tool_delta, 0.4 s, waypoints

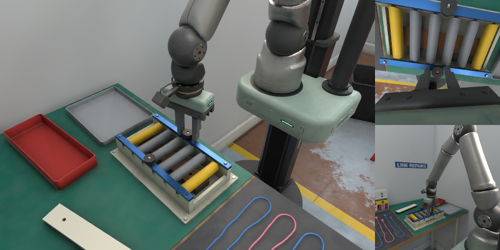R -3 463 527, 0 100 0, -84 0 54, 32. Base. Camera 539, -1 64 77, 100 1 0

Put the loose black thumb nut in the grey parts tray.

R500500500500500609500 B500500500
